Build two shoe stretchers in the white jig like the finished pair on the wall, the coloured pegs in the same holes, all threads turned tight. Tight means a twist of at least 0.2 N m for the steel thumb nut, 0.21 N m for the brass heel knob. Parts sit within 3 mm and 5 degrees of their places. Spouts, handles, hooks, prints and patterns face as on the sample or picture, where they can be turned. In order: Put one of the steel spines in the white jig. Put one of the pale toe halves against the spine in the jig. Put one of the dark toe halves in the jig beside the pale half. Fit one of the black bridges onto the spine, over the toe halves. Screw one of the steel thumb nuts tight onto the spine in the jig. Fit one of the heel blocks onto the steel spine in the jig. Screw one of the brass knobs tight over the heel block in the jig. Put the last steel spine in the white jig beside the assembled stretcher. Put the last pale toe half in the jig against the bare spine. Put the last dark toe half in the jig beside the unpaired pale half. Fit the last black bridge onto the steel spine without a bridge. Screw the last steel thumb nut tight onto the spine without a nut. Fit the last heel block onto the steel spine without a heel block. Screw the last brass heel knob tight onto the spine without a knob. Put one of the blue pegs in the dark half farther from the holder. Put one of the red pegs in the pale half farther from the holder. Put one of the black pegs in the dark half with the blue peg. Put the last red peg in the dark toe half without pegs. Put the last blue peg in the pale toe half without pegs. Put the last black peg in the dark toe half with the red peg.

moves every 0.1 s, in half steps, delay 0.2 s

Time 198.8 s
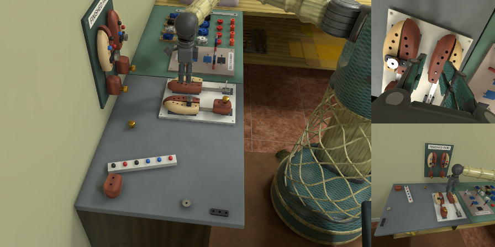C545 R506706527500600499509501600038e562653634

R519496412
R522500400
R522500388e444492422
R524500380500502500500e442494411
R526500377e445496406
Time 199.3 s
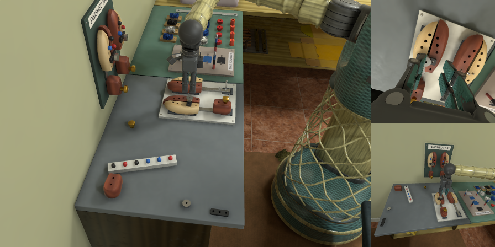C545 R511703503500600500509500600038e547648614

R527500375
R526502377
R526498377500502502500
R527500375
R526500377e471498388
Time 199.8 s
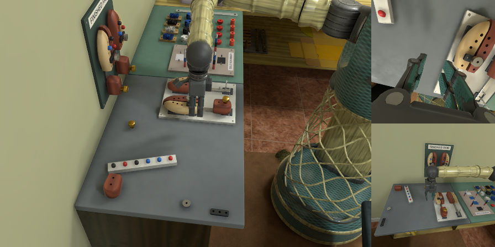C545 R518703469500600500510500599038e533645584

R526500377
R526504377
R526510377498502500500e488500384
R526516377e494506385
R524524378e500510386
